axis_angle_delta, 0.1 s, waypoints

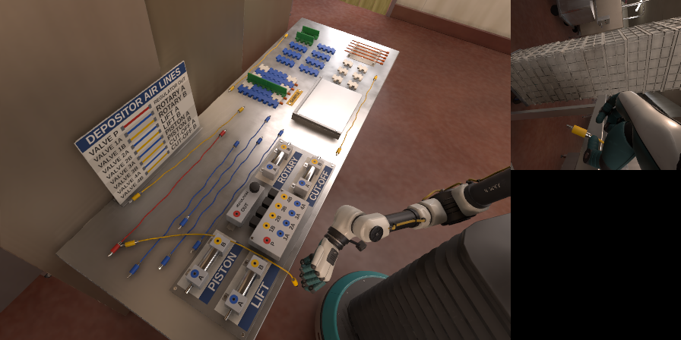R 478 -194 842, 70 -6 -71, 34 91 25, 12, tips 18 28 106, 18 66 108, 7 44 74, -10 40 66, -21 39 60. Base. Camera 721 -19 1688, -21 -55 -81, -96 26 7

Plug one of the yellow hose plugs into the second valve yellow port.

position: 0.0 0.0 0.0; index: 0.0 0.0 0.0; middle: 0.0 0.0 -0.1; ring: 0.0 0.0 0.0; little: 0.0 0.0 0.0
base: -0.1 0.0 0.0
